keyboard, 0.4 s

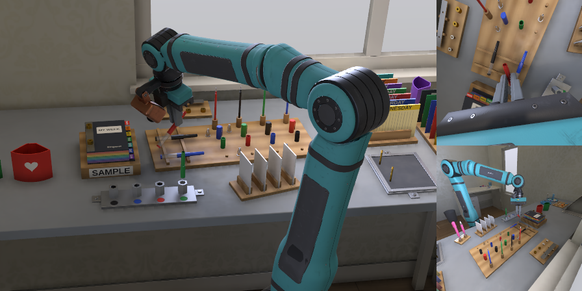R -78 920 1624, 12 96 24, 71 9 -70, 8. Camera 1047, 2 52 85, 100 -3 0

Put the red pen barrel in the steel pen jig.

> a7 r14 s46 i9 q9 l9 x8
